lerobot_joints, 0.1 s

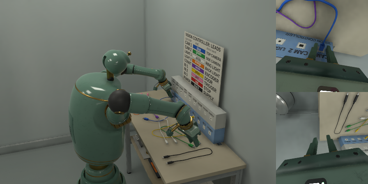R joints 32 132 -29 127 135 -47 10, 409 -429 1017, 41 10 -91, -24 97 0, 31. L joints 98 60 -96 84 94 -68 49, 639 407 863, 43 1 -90, -2 100 1, 29. Torso joints 238. Base. Camera -135 -1414 1766, 25 88 -40, 96 -28 -3
{"right_j1.pos": 31.9, "right_j2.pos": 131.7, "right_j3.pos": -28.5, "right_j4.pos": 127.1, "right_j5.pos": 134.7, "right_j6.pos": -47.1, "right_j7.pos": 10.1, "right_grip.pos": 28, "left_j1.pos": 98.0, "left_j2.pos": 59.7, "left_j3.pos": -95.7, "left_j4.pos": 84.2, "left_j5.pos": 94.2, "left_j6.pos": -68.0, "left_j7.pos": 48.9, "left_grip.pos": 26, "t1.pos": 238.3, "forward.pos": 0.0, "left.pos": 0.0, "turn_left.pos": 0.0}

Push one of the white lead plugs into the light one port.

{"right_j1.pos": 31.9, "right_j2.pos": 131.7, "right_j3.pos": -28.6, "right_j4.pos": 127.1, "right_j5.pos": 134.7, "right_j6.pos": -47.1, "right_j7.pos": 10.1, "right_grip.pos": 28, "left_j1.pos": 99.8, "left_j2.pos": 62.2, "left_j3.pos": -95.2, "left_j4.pos": 90.7, "left_j5.pos": 94.4, "left_j6.pos": -70.5, "left_j7.pos": 50.9, "left_grip.pos": 26, "t1.pos": 238.4, "forward.pos": 0.1, "left.pos": 0.1, "turn_left.pos": 0.0}
